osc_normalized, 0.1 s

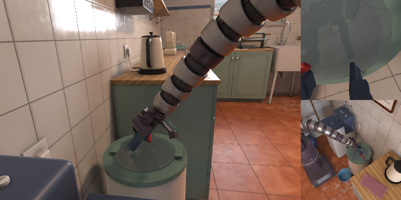R 346 654 643, 14 56 -82, -95 30 4, 75. Camera -290 470 1048, 94 16 -31, 15 -99 -3

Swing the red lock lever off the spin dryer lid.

[0.007, -0.081, -0.001, -0.005, 0.000, 0.031, -0.32]
